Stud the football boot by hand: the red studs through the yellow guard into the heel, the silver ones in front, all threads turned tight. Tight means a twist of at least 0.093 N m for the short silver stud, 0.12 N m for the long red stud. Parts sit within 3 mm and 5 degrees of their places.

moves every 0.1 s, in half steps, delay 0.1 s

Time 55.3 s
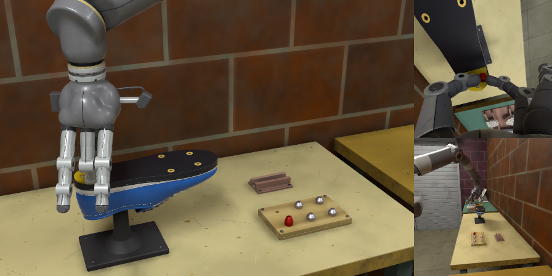C524 R451613461500600500499500400009t500483658i530617663m500515660r470618663e542506451

Rt500519487i500492505r500492505
Ri500492505r500492505
R500502500500506500500i500492505
R500502500500538500500i500492505r500493504e500500500
R500502500500572500500i500491504
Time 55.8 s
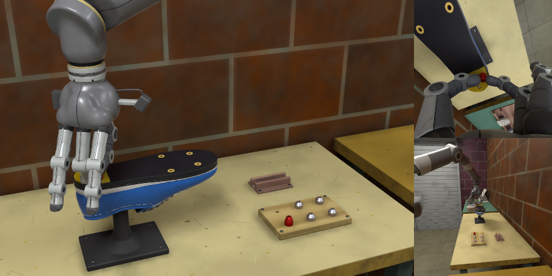C524 R451613461500600500481500402009t500483659i530604672m500515661r470605672e542506450

R500502500500588500500
R500502500500592500500
R500502500500592500500i500498501r500498501
R500502500500592500500
R498502501500592500500
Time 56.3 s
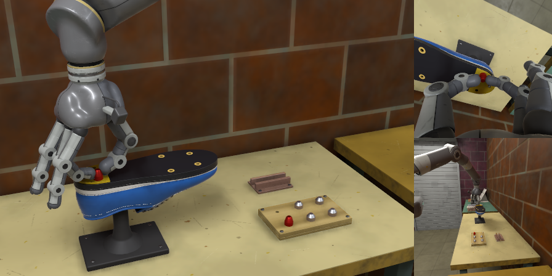C524 R451613461500600500416500445009t500483659i530595676m500515660r470600675e541505446

R498502501500584500500
R500500500501552502500
hold
hold
hold
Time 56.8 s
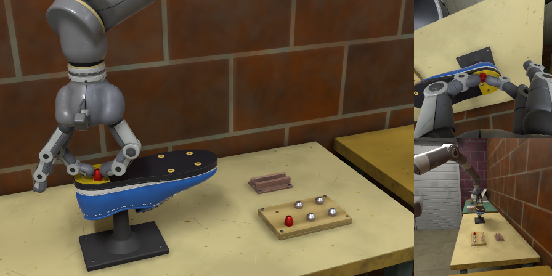C524 R451613461500600500400500501009t500483659i530594676m500515661r470599675e540504443

R498502501500532500500
R498502501500566500500
R500502500500576500500
R501502502500578500500
R501500502500578500500
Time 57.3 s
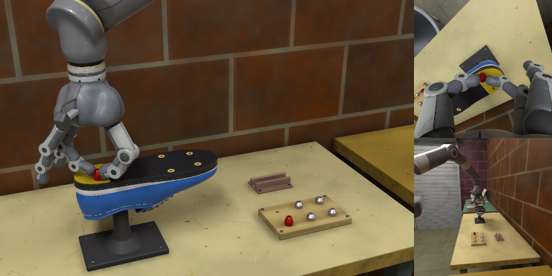C524 R451613461500600500408500539009t500483659i530594676m500515661r470599675e539503440

R501500502500572500500
R501500502500544500500
hold
hold
R500500500500520500500
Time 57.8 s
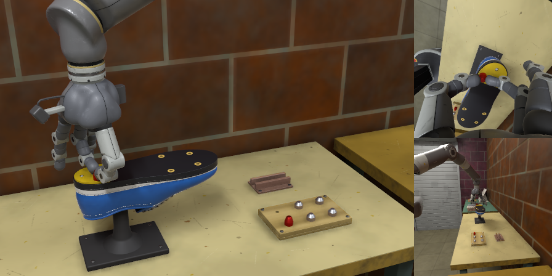C524 R451613461500600500438500578009t500483659i530594676m500515661r470599675e538503437

R501500502500540500500
R501500502500546500500
R501500502500544500500e500498496
R501500502500526500500
R500500500500508500500
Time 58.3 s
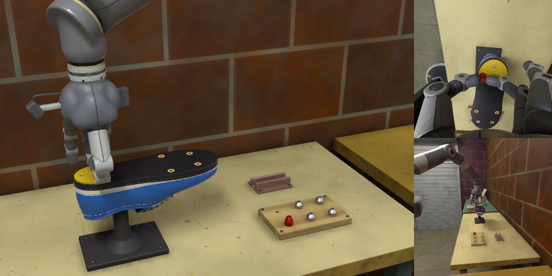C524 R451613461500600499466501594009t500483659i530594676m500515661r470599675e537503436

hold
hold
R501500502500516500500
R501500502502532499500
R501500502502538499500
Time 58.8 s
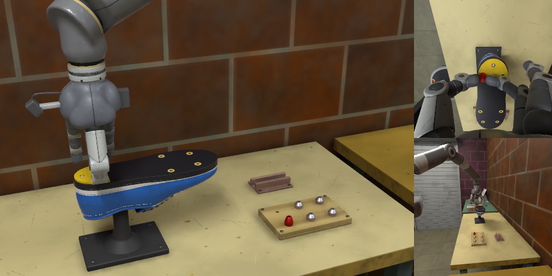C524 R451613461500600499471501596009t500483659i530594676m500515661r470599675e537503435

R501500502500536500500
R501500502500522500500
R501500502500508500500
hold
hold
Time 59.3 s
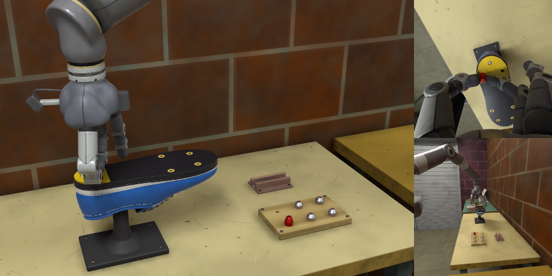C524 R451613461500600500499500600009t500483659i530594676m500515661r470599675e537503433

R501500502501486502500t500510494m500484491
R500500500501468502500t500501500m500499500
R500502500500438500500t500498500m500501500
R500502500499410498500t500497500m500503500
R500502500500398500500t500497500m500503500
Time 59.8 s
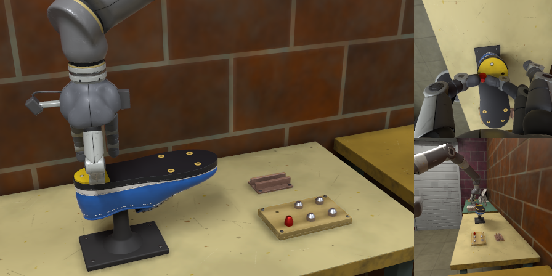C524 R451613461500600500481500598009t500482659i530594676m500515661r470599675e537502435

R500500500500396500500
R499498498500396500500
R499500498500398500500i500506497r500505497
R500500500500398500500t500500499i500516491r500515491
R502498499500398500500t500501499i500517491m500500499r500519487
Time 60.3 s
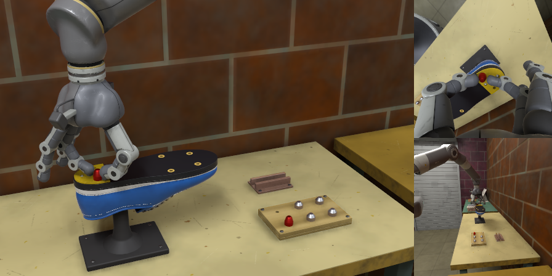C524 R451613461500600500405500530015t500479659i530595676m500518661r470599675e539503441

R500498500500398500500i500516490r500515489
R500500500500396500500i500513491r500512491
R502502499500398500500i500512491r500508494
R502502499500398500500i500509493r500505496
R502500499500398500500i500506495r500502498e509512529
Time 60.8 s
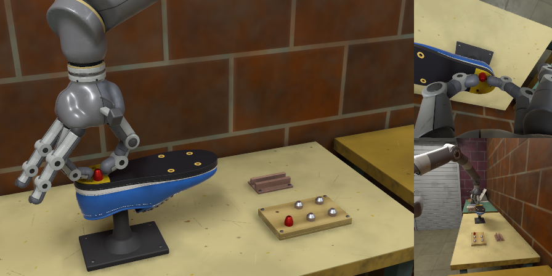C524 R451613461500600500423500437015t500480658i530619662m500518660r470623659e541505447

R500498500502400499500
R501500502502414499500r500504497
R499500498500452500500
Rr500502498
hold
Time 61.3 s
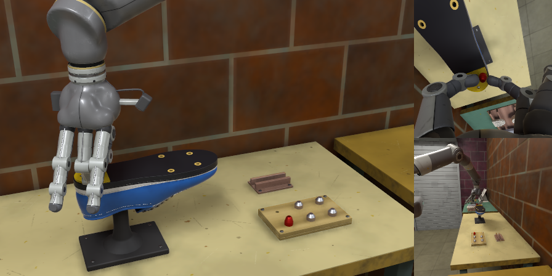C524 R451613461500600500491500400015t500480658i530624657m500518660r470624658e543507452

hold
R502500499500508500500t500505500m500495500
R502500499500520500500
R500500500500550500500t500505500m500495500
R500500500500578500500t500503498i500500501m500495497
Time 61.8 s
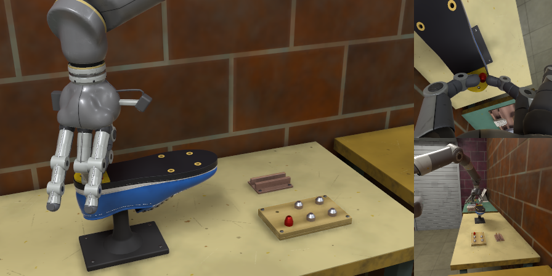C524 R451613461500600500487500401011t500482658i530624657m500516660r470625657e543507452

R499500498500590500500t500509494i500494505m500484490r500494505e498496490
R500500500500586500500t500515489i500493506m500475482r500493506
R500500500498554501500t500518488i500490508m500472480r500493506
R500498500500518500500t500519488i500494505m500471480r500492506
R500498500500502500500i500496503r500492506
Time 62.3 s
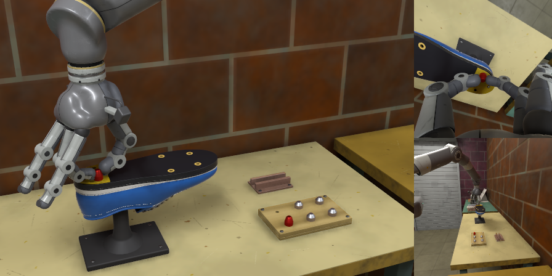C524 R451613461500600500424500435009t500483658i530614666m500515660r470619662e542506449

Ri500498502r500492506
R500500500500506500500r500492505
R500500500500534500500i500498501r500492505
R500500500500562500500r500493504
R500500500500574500500r500493504
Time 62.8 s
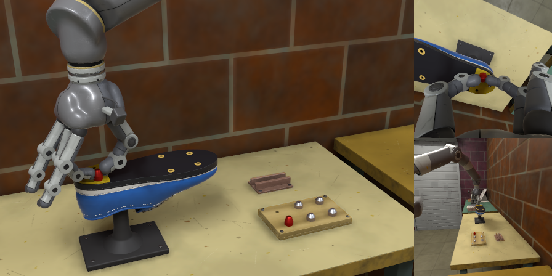C524 R451613461500600500420500439009t500483659i530609670m500515661r470608670e541506448

R500500500500578500500
R500500500500578500500
R500500500501572502500i500504497r500497501
R500500500501546502500
Rt500519487m500470479r500497501
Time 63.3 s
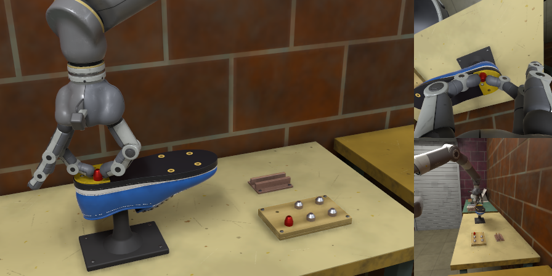C524 R451613461500600500401500511009t500483659i530603673m500515661r470599675e540504444

Rr500496501
hold
Rt500515490i500505497m500477485r500499501
Rt500505497i500502499m500491496r500502500
Rt500499500i500501500m500501500r500502499
Rt500498500m500502500
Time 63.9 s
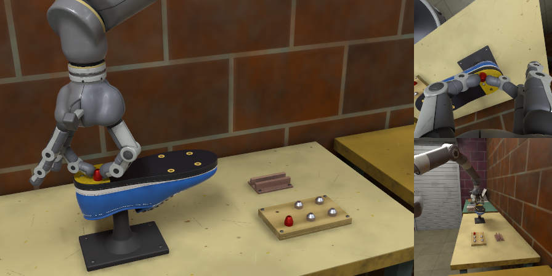C524 R451613461500600500402500518009t500483659i530603674m500515661r470595676e540504444

Rt500496500m500504500
Rt500495500i500498501m500505500
Rt500495500i500511493r500513493
Rt500497499i500517489r500517491
Rt500499499i500516489m500501499r500521487
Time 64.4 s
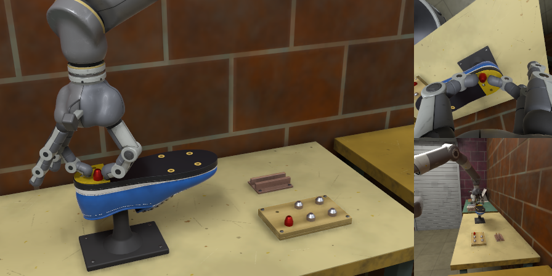C524 R451613461500600500402500518019t500478659i530603673m500520661r470599674e540504444

Ri500511492r500516488
Ri500509493r500511491
R500496500r500507494
R500490500i500504496
R500476500500492500500
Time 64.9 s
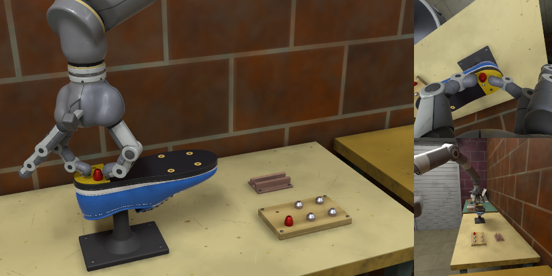C524 R451613461500600500402500519021t500477658i530622659m500521660r470623658e540504444

R505460502500484500500
R533452510500478500500
R565454517499472498500
R587466523500468500500
R596480525500468500500
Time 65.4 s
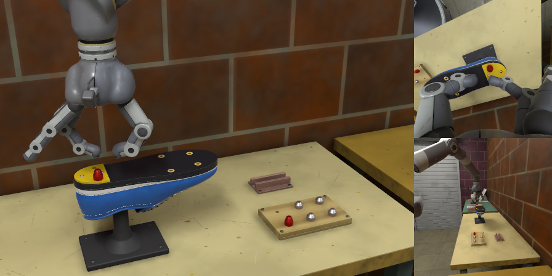C524 R456604462500600500400500505021t500477658i530624657m500521660r470624657e547494445

R601490525499468498500
R602492527499468498500
R602494527499468498500
R604494526499468498500
R601498525499470498500
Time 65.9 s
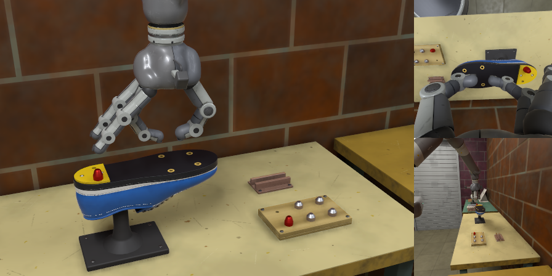C524 R486599469499600500404499471021t500477658i530624657m500521660r470624657e568477449

R602502527501470497500
R602510527501468497500
R599520526499468498500
R594534524499470498500e548490518
R589546524499470498500
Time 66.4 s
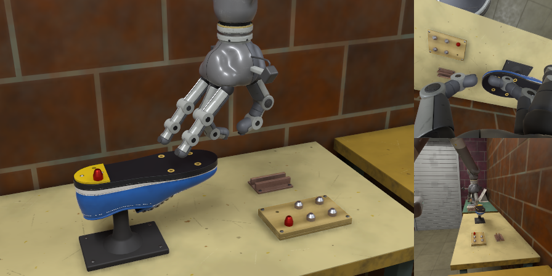C524 R514601476499600500418499443021t500477658i530624657m500521660r470624657e585468449

R580560522499478498500
R570572519499486498500
R557584514
R545592513
R533596510
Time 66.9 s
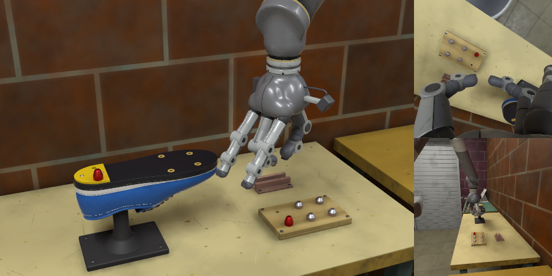C524 R535619481500600499430500429021t500477658i530624657m500521660r470624657e590471458

R522594506
R512580501
R504562500
R501542502
R501526502
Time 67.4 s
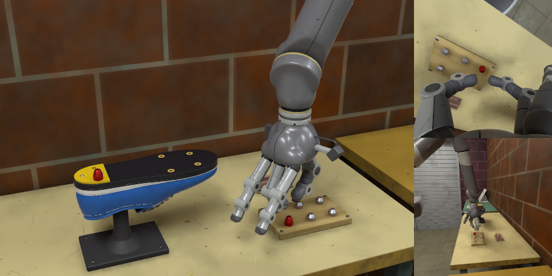C524 R540643482500600499430500429021t500477658i530624657m500521660r470624657e580484468

R502512499
R500504500
hold
hold
R500500500
hold
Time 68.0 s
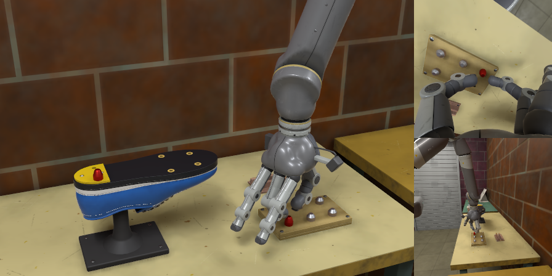C524 R540646483500600500430500429021t500477658i530624657m500521660r470624657e577486469

hold
R500504500
R500508500
R500514500
R500520500
R500520500
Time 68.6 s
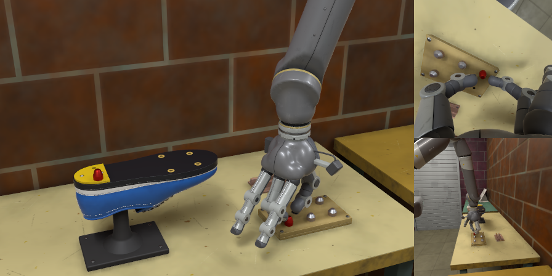C524 R540649483500600500430500429021t500477658i530624657m500521660r470624657e576488470

R498516501
R500510500
hold
hold
hold
Rt500505500m500495500
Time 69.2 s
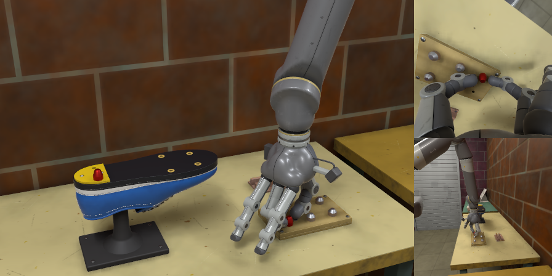C524 R540652483500600500430500429021t500477658i530624657m500521660r470624657e574490471

hold
Rt500505500m500495500
Rt500504500m500495500
Rt500503500m500495500
Rt500500499i500499501m500498499
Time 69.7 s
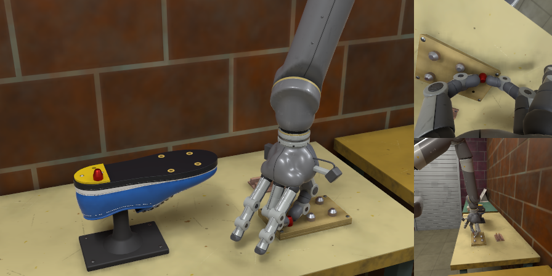C524 R540652483500600500430500429010t500482658i530624657m500516660r470624657e574490471

Rt500502497i500495505m500494496r500496504
Rt500504496i500493506m500491494r500493506
Rt500505497i500493506r500493506
Rt500507497i500492506m500490495r500492506
R500498500i500492506r500492506
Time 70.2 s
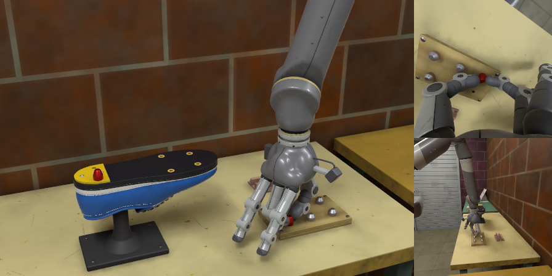C524 R540652483500600500430500429010t500481657i530618662m500515660r470619662e574490471

R500496500i500492506r500492506
R500484500500498500500i500492505r500492505
R500468500500494500500i500492505r500492505
R500446500500488500500r500492505
R500422500500484500500i500494504r500492505
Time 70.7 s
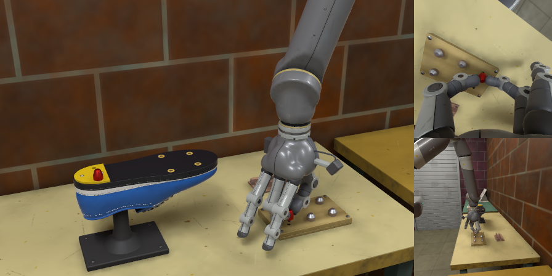C524 R540647483500600500432500427010t500482658i530606671m500515660r470606671e576488470

R496406500500482500500
R488400497500482500500
R467408495500482500500i500500499r500499500
R444422492499482498500
R423436488497482499500i500501499
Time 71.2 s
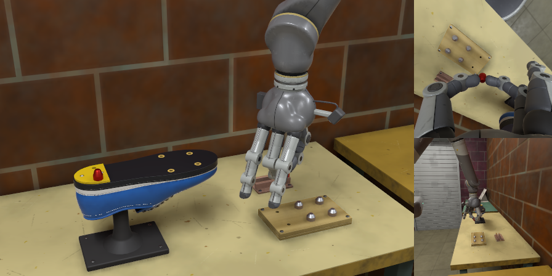C524 R537624482499600501444500417010t500482658i530601674m500515660r470599675e590474462

R411448487497480499500i500496502r500498501
R405456488500480500500
R402464487500482500500
R402470487500482500500
R402472487500482500500
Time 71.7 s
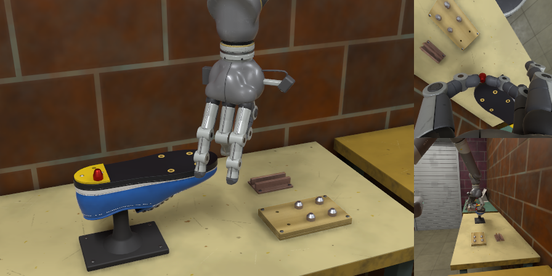C524 R510609479500600500462500408010t500482658i530597675m500515660r470597676e584475460

R399474485500482500500i500498500r500499500
R399478485501482502500
R399482485501482502500
R399482485501482502500i500499500r500499500
R400486487501482502500
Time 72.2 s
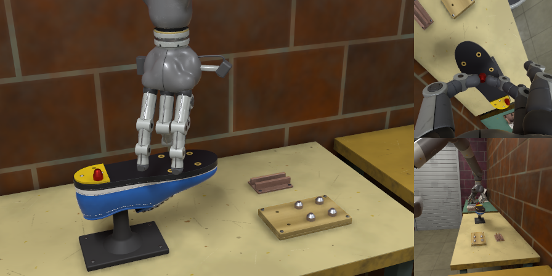C524 R482602475501600500478500402010t500482658i530595676m500515660r470596676e569484460

R399490485500482500500
R399494485500482500500
R400502487501482502500
R416512489501484502500
R437524491501490502500
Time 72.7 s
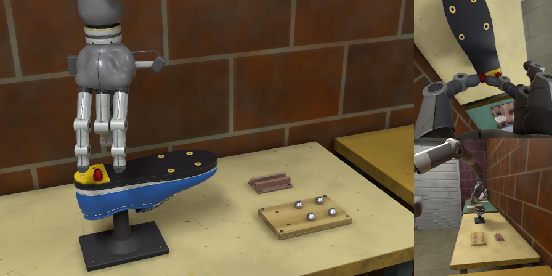C524 R455601472501600500496500400010t500482658i530594676m500515660r470595676e549501457

R461526495502494504500
R480524500
R494514501
R498508501
R500504500
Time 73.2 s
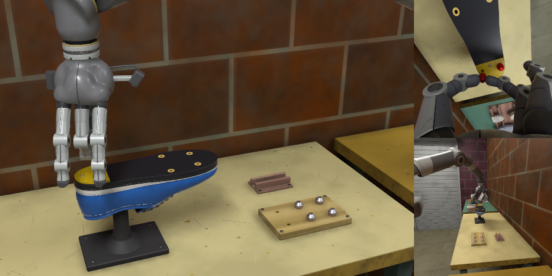C524 R447607471500600500500500400010t500482658i530594676m500515660r470595676e541512454

hold
hold
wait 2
R500502500
R500506500
R500508500
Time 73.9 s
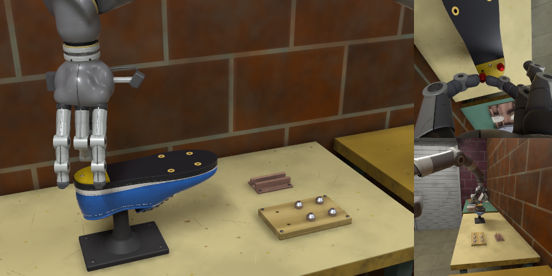C524 R447607471500600500500500400010t500482658i530594676m500515660r470595676e541512454

R500510500
R502510499
R502510499
R501508502
R501508502
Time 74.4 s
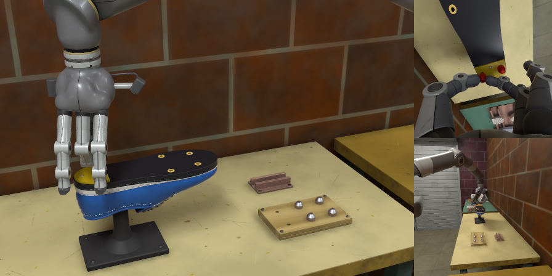C524 R447610471500600500500500400010t500482658i530594676m500515660r470595676e541513455

R500510500
R500508500
R500504500
R500502500
hold
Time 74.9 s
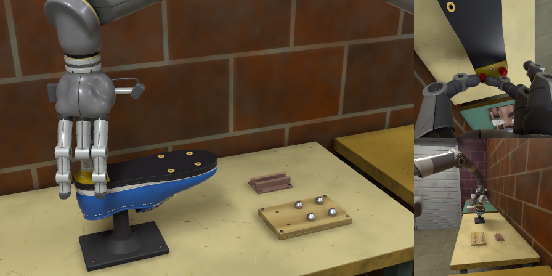C524 R447612471500600500500500400010t500482658i530594676m500515660r470595676e541514455

hold
Rm500488494
hold
R500500500500504500500
R500500500500512500500
R500500500500536500500
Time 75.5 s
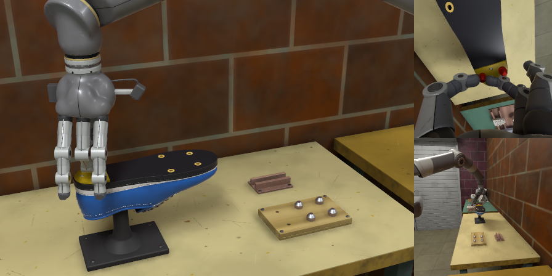C524 R447612471500600500498500400010t500482658i530594676m500515660r470595676e541514455

R500500500500568500500
R500500500500590500500
R500500500500598500500
R501500502500598500500e498498495
R501500502500598500500
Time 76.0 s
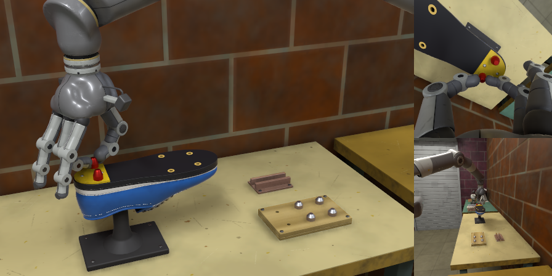C524 R447612471500600500431500428010t500482658i530594676m500515660r470595676e539513452

R501500502500598500500
R501500502500598500500
R501500502500598500500
R503500501500598500500
R503500501501596502500
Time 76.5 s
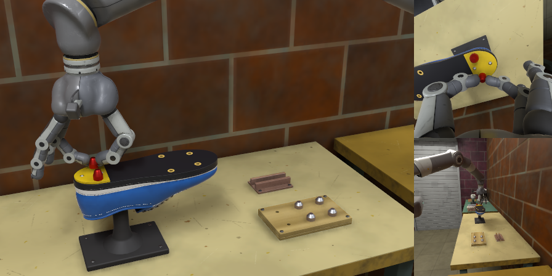C524 R447612471500600500401500514010t500482658i530594676m500515660r470595676e538513449

R503500501501598502500
R502500499500576500500
R502500499500534500500
hold
R502500499500500500500
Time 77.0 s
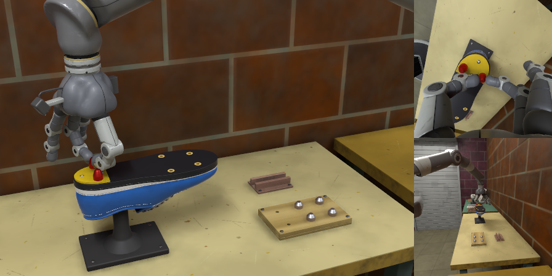C524 R447612471500600500428500570010t500482658i530594676m500515660r470595676e537511446

hold
hold
R502500499500490500500t500504498m500493496
R502500499500478500500t500499500m500499500
R502500499500448500500t500498500m500501500
R502500499500416500500m500502500
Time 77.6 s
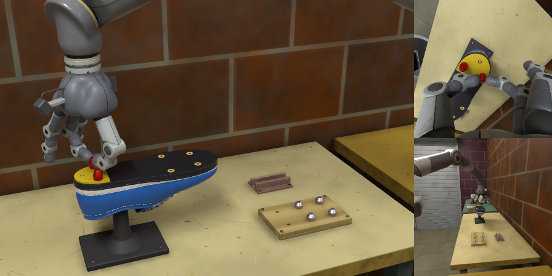C524 R447612471500600500420500560010t500481658i530594676m500515661r470595676e537511446

R500498500499402498500t500498500
R499498498500402500500t500499500i500502499m500502500r500502499
R500498500500402500500
R502498499500402500500i500513493m500501500r500514493e506508519
R500500500500402500500t500501500i500516491r500520488
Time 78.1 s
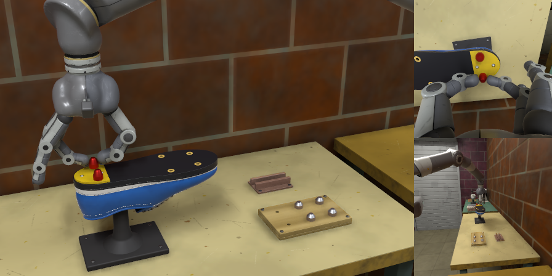C524 R447612471500600500404500472015t500480658i530596675m500518661r470596675e539512450

R500500500500402500500i500521487m500499499r500519488
R500498500500402500500i500514491r500515489
R501498502500402500500i500509494r500510493
R500500500500402500500i500506496r500507494
R502500499500410500500i500506496r500504497
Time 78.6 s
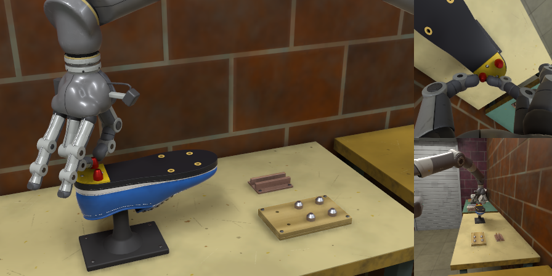C524 R447612471500600500466500406014t500481658i530618662m500517660r470622659e540514454

R502500499500444500500i500505496
Rr500504496
Rr500502498
R500500500
Rt500504500m500496500
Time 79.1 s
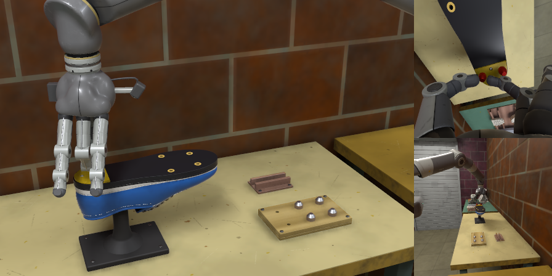C524 R447612471500600500500500400014t500481658i530624657m500517660r470623659e541514455

R500500500500508500500t500505500m500495500
R500500500500522500500
R499500498500552500500t500500499m500498499
R499502498500582500500t500503497i500496503m500494496r500500499
R500502500500596500500t500506496i500493506m500490494r500496503e497496493
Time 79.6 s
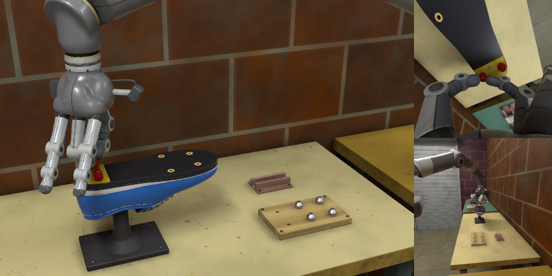C524 R447612471500600500471500404010t500482658i530624657m500515660r470622659e540514454

R500500500500598500500t500507496i500492506m500489494r500493506
R500500500500598500500t500508496i500492506r500493505
R500500500500598500500i500492506m500488494r500495504
R500500500500598500500i500492505r500496503
R500500500500598500500i500492505r500494504
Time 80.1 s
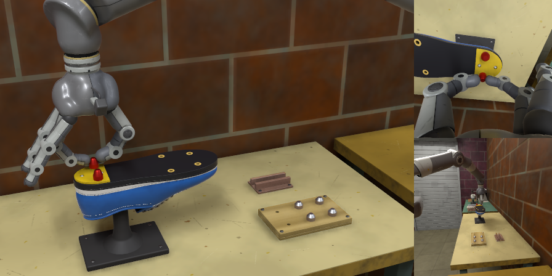C524 R447612471500600500405500468010t500482658i530613666m500515660r470611668e539513451

R500500500500598500500i500492505r500497502
R500500500500598500500i500492505
R501500502500598500500i500492505r500499501e499496492
R501500502500590500500i500491504r500498501
R500500500500556500500
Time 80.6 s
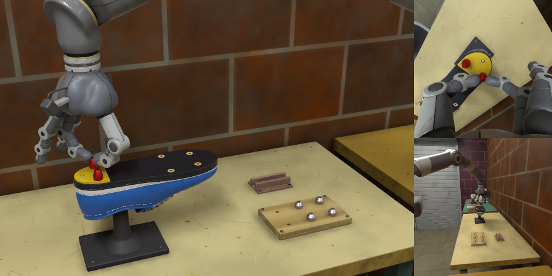C524 R447612471500600500418500558010t500482658i530601674m500515660r470607671e538512447

R500500500
Ri500498501r500498501
Rr500497502
Rt500506497m500491495r500498501
R500500500500492500500t500502499i500501500m500497499r500501500
R500500500500478500500t500499500m500501500r500502499
